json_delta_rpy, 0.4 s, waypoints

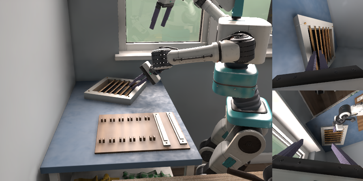R 481 -181 388, 33 -8 -94, 26 97 0, 128. L 586 -20 55, 77 -2 -64, 64 -1 77, 13. Base. Camera 153 1257 572, 28 -88 -38, -95 -31 0

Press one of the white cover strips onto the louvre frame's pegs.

{"right": {"position": {"x": 0.2, "y": 3.3, "z": -6.1}, "rotation": {"roll": 0.0, "pitch": 0.0, "yaw": -2.0}}, "left": {"position": {"x": -25.1, "y": 14.9, "z": 68.3}, "rotation": {"roll": 0.2, "pitch": 2.1, "yaw": -0.1}}, "base": {"forward": -0.2, "left": 0.0, "turn_left": 0.0}}
